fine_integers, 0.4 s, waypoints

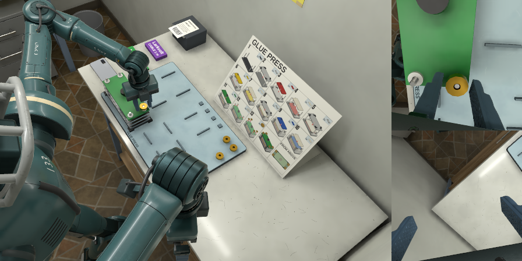R 404 -102 437, 0 0 -100, 0 100 0, 110. L 299 435 107, 0 0 -100, 94 33 0, 35. Base. Camera 393 -297 1054, 7 54 -84, 100 -8 4
40389,-10230,43677,19,31415,9,11000,29896,43520,10736,-18148,-25633,-13,3546,0,0,0

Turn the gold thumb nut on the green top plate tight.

40388,-10228,43682,19,31414,9,11000,29905,43520,10746,-10840,-29486,-14,2846,-8,-2,0
